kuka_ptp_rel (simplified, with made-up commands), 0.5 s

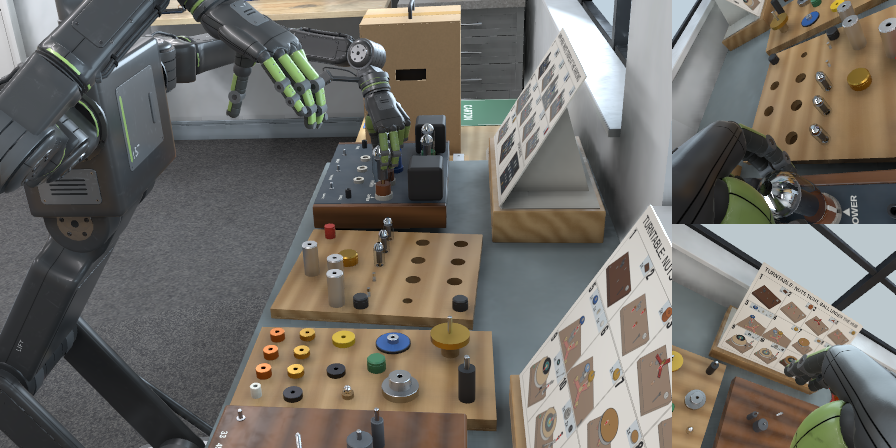R joints 130 65 -84 106 -93 104 -128, 422 -337 453, 0 0 -100, 97 -26 0, 96, tips 15 -12 123, 21 106 124, 4 106 125, -13 107 122, -28 104 102. L joints 82 68 -87 95 111 -58 -43, 482 293 146, -1 1 -100, -47 88 1, 33, tips 15 -21 124, 24 -70 125, 6 -69 125, -10 -43 56, -22 -42 51. Torso joints 440. Base. Camera 651 -1253 735, -16 89 -42, 99 14 -7

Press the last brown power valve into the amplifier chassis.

R: PTP_REL {A1 0.09, A2 0.16, A3 0.07, A4 0.20, A5 0.08, A6 0.09, A7 0.04}
L: PTP_REL {A1 2.81, A2 0.31, A3 1.87, A4 0.72, A5 0.26, A6 -3.86, A7 2.29}
L: GRIP(53.2)
L: SET_thumb({thumb_x -3.1, thumb_y 38.7, thumb_z 8.1})
L: SET_index({index_x 1.9, index_y -27.1, index_z 4.1})
L: SET_middle({middle_x 0.0, middle_y -26.0, middle_z 4.3})
L: SET_ring({ring_x 0.4, ring_y -0.5, ring_z 3.2})
L: SET_little({little_x 0.6, little_y 2.0, little_z 4.1})
